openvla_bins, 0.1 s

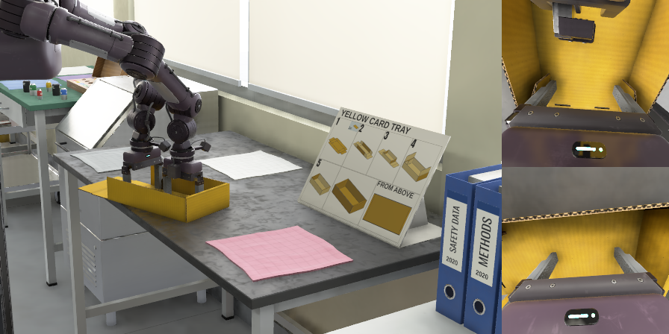R -192 96 2220, -1 96 27, 78 18 -61, 110. L -316 66 2298, -1 96 27, -62 21 -75, 110. Base. Camera 1523, 0 -96 -28

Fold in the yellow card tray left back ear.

128 128 128 128 128 128 255 128 128 128 128 128 128 255 128 128 128
